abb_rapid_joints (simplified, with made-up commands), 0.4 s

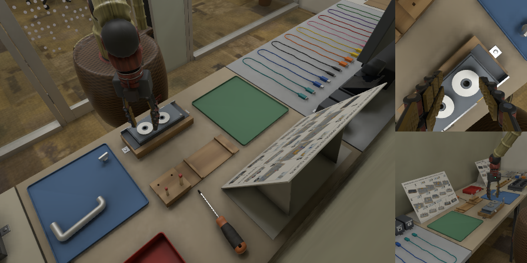R joints 32 -15 53 100 0 42 21, 390 -224 925, 1 0 -100, -80 -59 -1, 56. Torso joints 185. Base. Camera 826 -517 1479, -39 50 -77, 80 60 -1
MoveAbsJ [32.1,-14.8,53.0,99.8,0.3,41.5,21.1], v10, fine, tool0;
g_MoveTo 56.4;
Set_torso [184.7];
Set_base [0.0,0.0,0.0];

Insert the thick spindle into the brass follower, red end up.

MoveAbsJ [29.3,0.6,46.9,82.7,0.1,49.6,0.6], v300, fine, tool0;
g_MoveTo 20.4;
Set_base [-0.2,0.1,0.0];
